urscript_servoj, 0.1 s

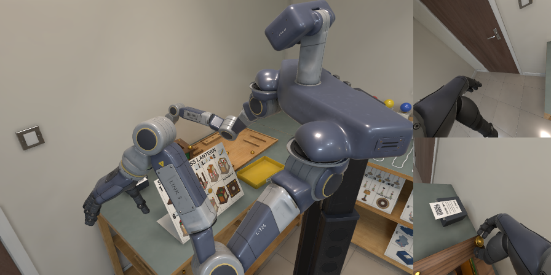R joints 59 51 -34 49 38 -60 -21, 549 -588 211, -1 0 -100, 96 -28 -1, 27, tips 15 26 125, 24 68 125, 6 68 125, -10 41 63, -21 39 58. L joints 28 69 -32 98 36 -115 25, 535 209 504, 0 0 -100, -100 0 0, 96, tips 15 12 123, 21 -106 124, 4 -106 125, -13 -107 122, -28 -104 102. Torso joints 721. Base. Camera 338 689 963, -3 -87 -49, -100 6 -4
servoj([1.0376, 0.8891, -0.5887, 0.8585, 0.6609, -1.0385, -0.3659]) # right
rq_move(183) # right
set_thumb([0.015, 0.026, 0.125]) # right
set_index([0.024, 0.068, 0.125]) # right
set_middle([0.006, 0.068, 0.125]) # right
set_ring([-0.010, 0.041, 0.063]) # right
set_little([-0.021, 0.039, 0.058]) # right
servoj([0.4894, 1.2027, -0.5585, 1.7114, 0.6308, -2.0109, 0.4368]) # left
rq_move(0) # left
set_thumb([0.015, 0.012, 0.123]) # left
set_index([0.021, -0.106, 0.124]) # left
set_middle([0.004, -0.106, 0.125]) # left
set_ring([-0.013, -0.107, 0.122]) # left
set_little([-0.028, -0.104, 0.102]) # left
set_torso([0.721])
set_base([0.000, 0.000, 0.0000])

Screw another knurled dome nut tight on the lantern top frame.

servoj([1.0293, 0.9548, -0.5569, 0.7226, 0.8557, -1.0827, -0.7163]) # right
rq_move(187) # right
set_thumb([0.015, 0.028, 0.125]) # right
set_index([0.024, 0.066, 0.125]) # right
set_middle([0.006, 0.066, 0.125]) # right
set_ring([-0.010, 0.041, 0.065]) # right
set_little([-0.021, 0.039, 0.059]) # right
set_base([0.000, 0.000, 0.0001])
